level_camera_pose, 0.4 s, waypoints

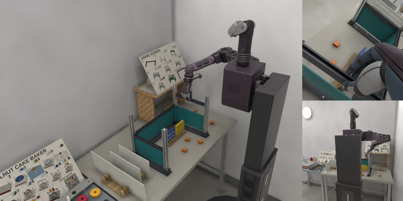R 210 890 1551, 25 97 3, -58 17 -79, 9, tips 12 28 105, 18 49 106, 4 50 105, -10 49 103, -23 46 92. Base. Camera 1157, -3 50 87, 100 7 0
R553722638525597503442517421009t500500500i500500500m500500500r500500500l500500500 B500500500

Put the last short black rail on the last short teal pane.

R552738637533594511443528423000t501516495i498487495m500499500r500498499l500498499
